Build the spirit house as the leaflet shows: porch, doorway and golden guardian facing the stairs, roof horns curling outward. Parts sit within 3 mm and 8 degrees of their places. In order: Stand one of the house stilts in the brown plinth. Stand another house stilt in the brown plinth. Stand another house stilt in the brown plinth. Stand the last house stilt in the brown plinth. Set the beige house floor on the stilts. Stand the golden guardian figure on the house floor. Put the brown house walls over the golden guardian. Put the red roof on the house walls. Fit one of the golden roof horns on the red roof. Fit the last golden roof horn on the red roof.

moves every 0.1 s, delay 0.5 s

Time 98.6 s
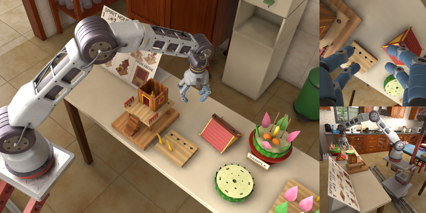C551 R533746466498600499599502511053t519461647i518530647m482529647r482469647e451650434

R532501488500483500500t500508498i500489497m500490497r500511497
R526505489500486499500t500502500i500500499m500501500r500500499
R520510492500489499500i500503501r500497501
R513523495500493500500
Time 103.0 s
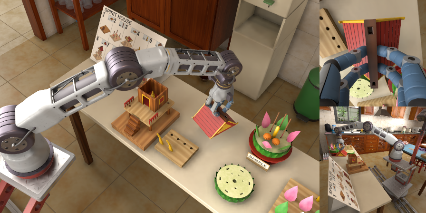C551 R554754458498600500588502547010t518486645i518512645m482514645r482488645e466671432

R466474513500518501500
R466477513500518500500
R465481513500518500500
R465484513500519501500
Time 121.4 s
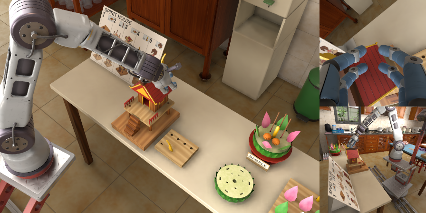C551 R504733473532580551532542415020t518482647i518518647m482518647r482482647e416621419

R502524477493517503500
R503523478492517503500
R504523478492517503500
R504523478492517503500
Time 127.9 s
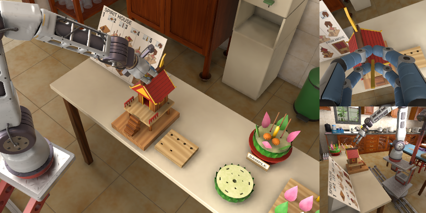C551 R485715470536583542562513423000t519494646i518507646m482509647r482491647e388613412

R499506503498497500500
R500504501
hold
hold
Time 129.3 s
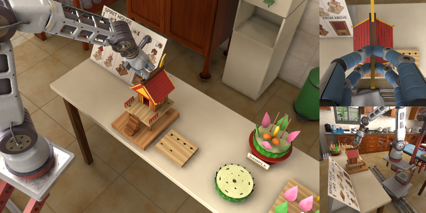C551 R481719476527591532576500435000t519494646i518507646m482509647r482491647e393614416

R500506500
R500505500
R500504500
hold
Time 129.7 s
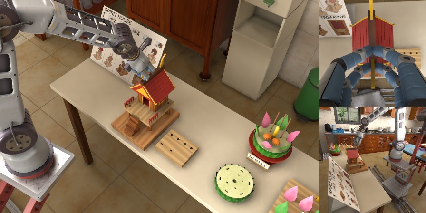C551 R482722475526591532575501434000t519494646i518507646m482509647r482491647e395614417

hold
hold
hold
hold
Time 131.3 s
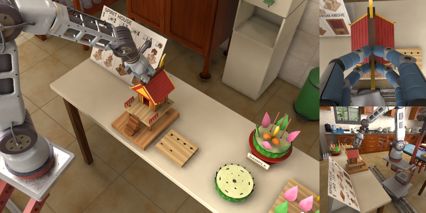C551 R482724475526591532576501434003t518490646i518509645m482510646r482489646e396614417

R495472497501501499500
R491466494502503498500t500499500i500501500m500501500
R485460490503505497500t500495500i500505500m500504500r500496500
R480458488504506496500t500492500i500508500m500508500r500492500
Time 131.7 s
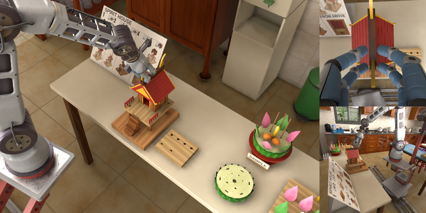C551 R482722475526591532576501434015t518484647i518516647m482516647r482484647e395614417

R478458486505506496500t500491500i500509500m500509500r500491500
R480463487504506496500
R485473490503505497500
R490483494
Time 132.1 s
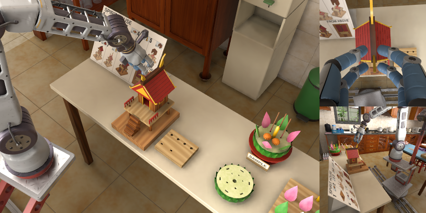C551 R478707473530590533573501431018t518483647i518517647m482517647r482483647e383612410

R496492498501501500500
hold
hold
hold
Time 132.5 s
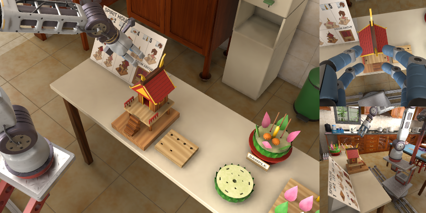C551 R470691468538585535567501426035t518474647i518525647m482526647r482475647e366612401

hold
hold
hold
hold
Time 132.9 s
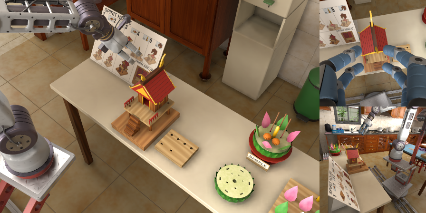C551 R469689467539585536566501425036t518474647i518526647m482526647r482474647e364612400

hold
hold
hold
hold
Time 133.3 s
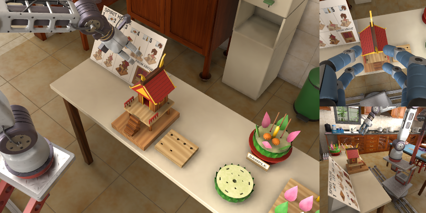C551 R469689467539585536566501425036t518474647i518526647m482526647r482474647e364612400

hold
hold
hold
hold
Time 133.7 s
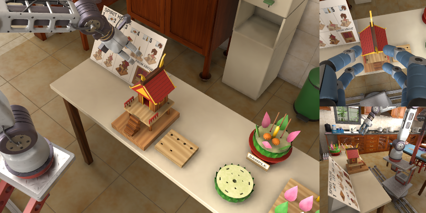C551 R469689467539585536566501425036t518474647i518526647m482526647r482474647e364612400

done
